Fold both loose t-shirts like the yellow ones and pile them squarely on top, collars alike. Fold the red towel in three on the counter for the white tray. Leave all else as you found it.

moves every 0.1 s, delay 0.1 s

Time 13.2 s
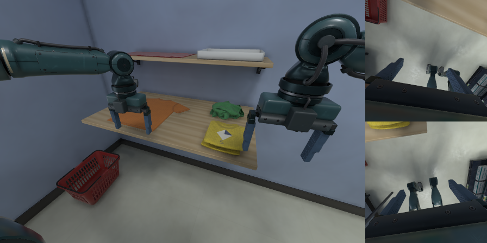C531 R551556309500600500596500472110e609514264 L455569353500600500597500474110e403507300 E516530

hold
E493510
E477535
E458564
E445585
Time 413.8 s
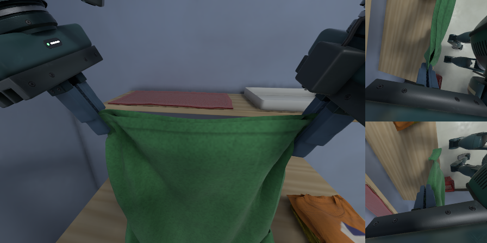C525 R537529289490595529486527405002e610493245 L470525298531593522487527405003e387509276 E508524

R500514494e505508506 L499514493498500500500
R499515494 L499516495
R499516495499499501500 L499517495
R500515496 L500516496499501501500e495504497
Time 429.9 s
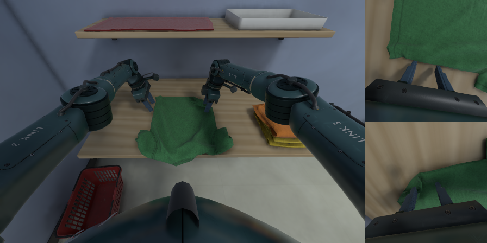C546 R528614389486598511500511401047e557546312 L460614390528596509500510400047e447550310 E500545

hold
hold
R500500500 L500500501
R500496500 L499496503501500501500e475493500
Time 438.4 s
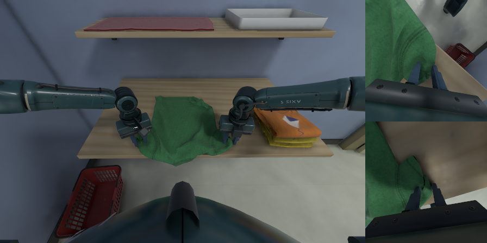C546 R547618337500600501599500487029e602532298 L456618337500600500411500454027e398535297 E500545

hold
R500503500499500500495 L500504500500500500496
L501503500
R499504500500500500491 L500503500500500500495
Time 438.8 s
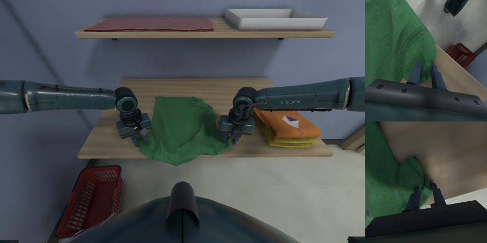C546 R547618337500600501599500487028e602532298 L456618337500600501411500454023e398535298 E500545

L501504500
R500503499499500499495 L500503500499500500496
L501503500
R500504500499500499496 L500504500499500500495
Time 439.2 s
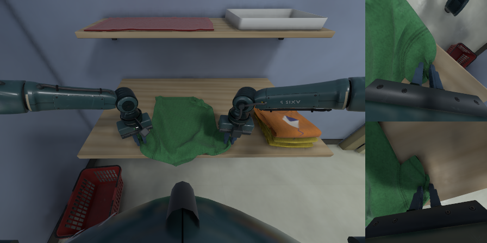C546 R546618338500600501599500487015e602532298 L456618337501600501411501454015e398535298 E500545

R499504500 L501504500
R499503499500501500497 L500503500500500501497
L500503500
R500504500499500500497 L500504500499500500497
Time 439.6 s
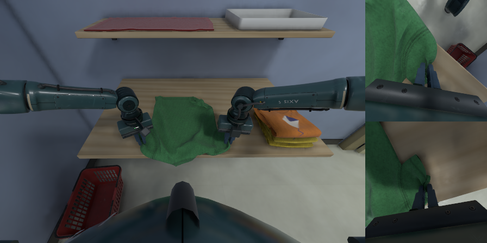C546 R546618338500600501599500487008e602532298 L457618337500600501411501454007e399535298 E500545

hold
R499504499 L501503500
hold
R499503500 L501504500
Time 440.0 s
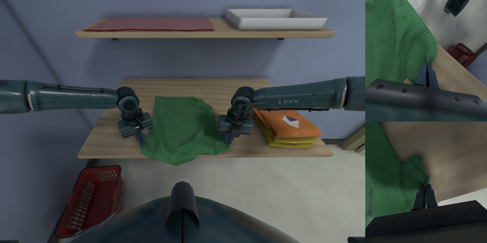C546 R546618338500600501599500487004e601532299 L457618338500600501411501454003e399535298 E500545

R499503500499500500490 L500504500500499500490
L500503500
L500503500499500500500
R500504499
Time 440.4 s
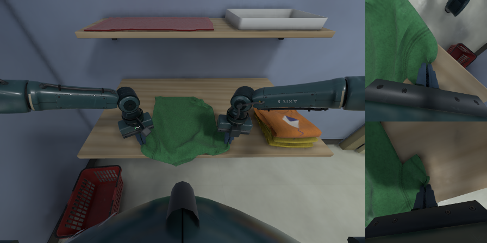C546 R545618338500600501599500486003e601532299 L457618338500600501412501453003e399535298 E500545

hold
hold
R500502499500502500500 L499502499500499500500
R500500499500504500500 L498500499500498500500
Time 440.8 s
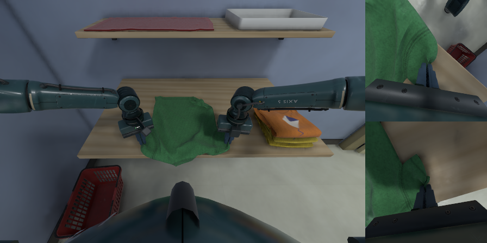C546 R545618338500600501599500486003e601532299 L457618338500600500411500454003e399535299 E500545

R501497498499507500500 L497497498499496500500
R501494498499509500500 L497493497499495500500
R502491498500512500500 L497490496500494500500
R502489498500514500500 L496489497500493500500
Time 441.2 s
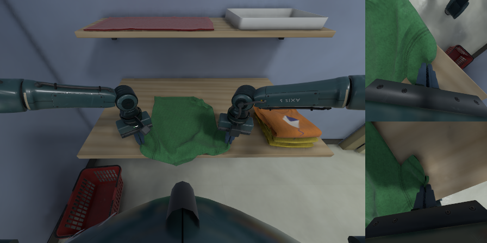C546 R546616337500600500597500475003e602532298 L456616336500600500414500448003e398535297 E500545

R502489498500514500500 L496490497500492500500
R501491498499514501500 L496491497499492499500
R501492498499514501500 L496491497499493499500
R502491498499514502500 L496491498499493499500
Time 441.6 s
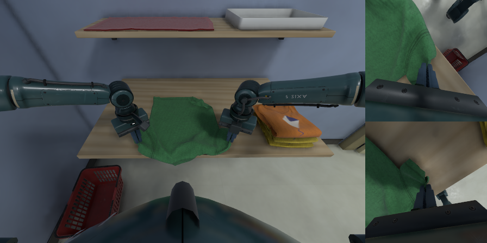C546 R546612336499600499590500456003e604530296 L455612335501600500421500439003e396533295 E500545

R502491498499515502500 L497491498500492498500
R502492498499515503500 L497491498500491497500
R501492498499514503500 L497492498499491497500
R501492498500514503500e506495494 L497493498499492497500
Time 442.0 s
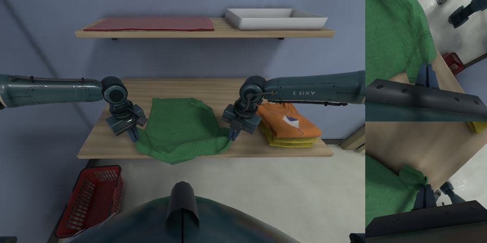C546 R547608335496600499578502437003e606529294 L453608334504600500429503430003e393532293 E500545

R501493498500514504500e507495493 L497493498499492496500
R501493498499514504500 L497493499500491495500
R501494498499513504500 L498494499500492496500
R501495499499511504500 L498495499499493497500
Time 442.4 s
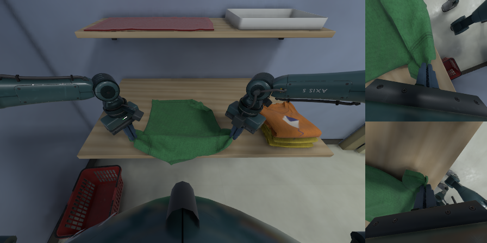C546 R548605334490600499563505423003e609527292 L452605333510599500438506422003e389531290 E500545

R501497499499509503500 L499496499499495497500
R500498499500506502500 L499498500500496498500
R500499499500503501500
hold
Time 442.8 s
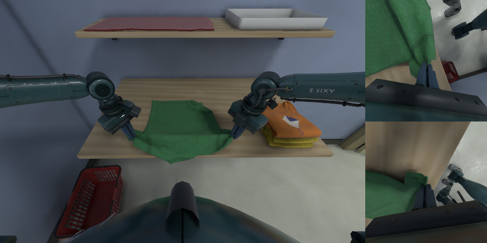C546 R548604334486599500554507416003e611528289 L452604333514599500444508418003e387531287 E500545

L500500500
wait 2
R500498500 L500499499
R500497500500501500500 L500497499499499500500
R500494499499501500500 L500495499
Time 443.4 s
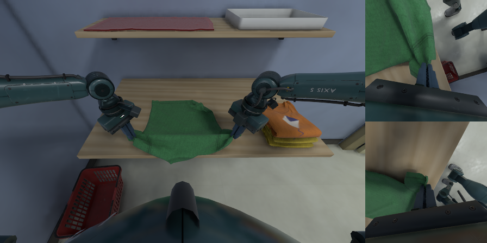C546 R548603334486599500554507416003e611527289 L452604333514599500444508418003e387531287 E500545

R500493498 L500494498499499500500e501495500
R499492497498501500500 L500494497498498500500e501494500
R499492495498502500500 L500494496498498500500
R499492495498502500500 L500494496497498500500
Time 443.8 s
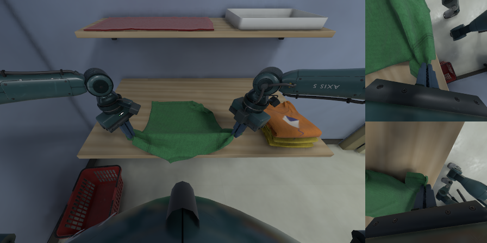C546 R548600333486599498553505415003e612526289 L452601332514599498446506416003e387530287 E500545

R499493494498502500500 L500494495497498500500
R499494494497502500500 L500494494497498500500
R500495493497502499500 L500495494497497500500
R500496493497503499500 L501496494498497500500
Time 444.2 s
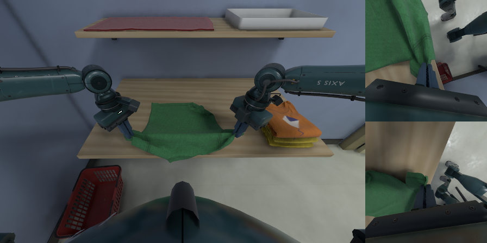C546 R547598330486599495550502414003e612525288 L452598330514599494448502414003e387529287 E500545

R499497493497503500500 L501497494498498500500
R499498494 L500497495498498500500
R500498496499501500500 L500498496498499500500
R500499498
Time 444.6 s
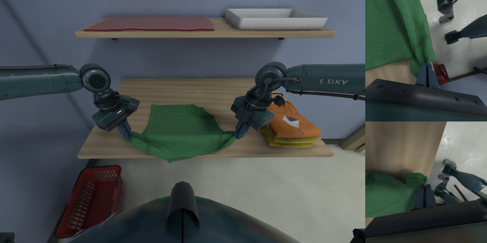C546 R547596327486599492548499412003e612525288 L452597327514599492451500413003e386528286 E500545

hold
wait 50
R500499499 L500499499
R500498498 L500498498
R501496496 L500497497
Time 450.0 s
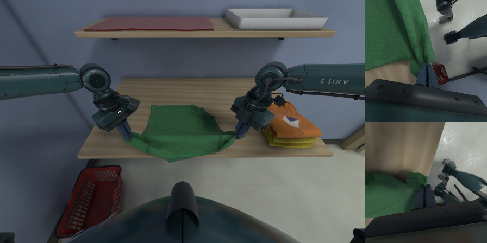C546 R547596327486599492547499412003e613525287 L452597327514599491451499413003e386528286 E500545

R501495495 L500496496
R500494495 L500495495
R500493494 L500494494
R500493494 L500494494
